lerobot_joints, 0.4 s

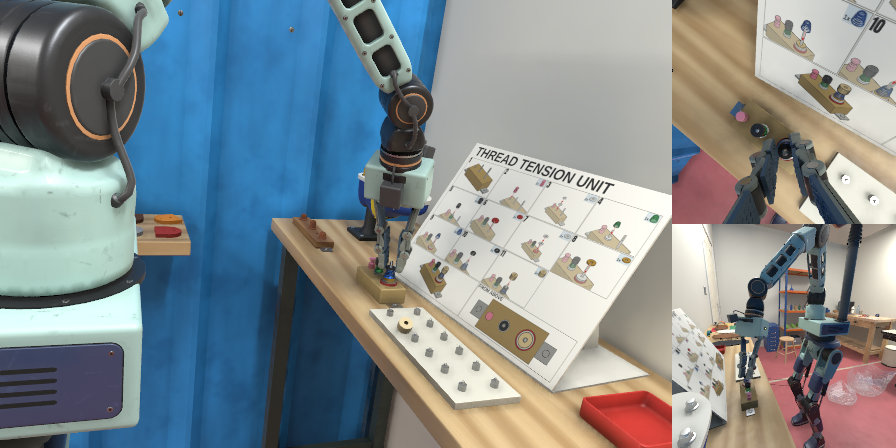R joints -53 44 -27 100 53 30 120, 517 347 75, 21 26 -94, 78 -63 0, 17. Torso joints 423. Base. Camera 84 -463 372, 36 90 -27, 93 -33 12
{"j1.pos": -53.0, "j2.pos": 44.0, "j3.pos": -27.3, "j4.pos": 100.1, "j5.pos": 53.4, "j6.pos": 30.0, "j7.pos": 119.8, "grip.pos": 12, "t1.pos": 423.1, "forward.pos": 0.0, "left.pos": 0.0, "turn_left.pos": 0.0}

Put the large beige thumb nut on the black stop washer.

{"j1.pos": -52.9, "j2.pos": 43.8, "j3.pos": -27.5, "j4.pos": 100.2, "j5.pos": 53.2, "j6.pos": 30.2, "j7.pos": 119.9, "grip.pos": 20, "t1.pos": 423.1, "forward.pos": -0.1, "left.pos": 0.1, "turn_left.pos": 0.0}
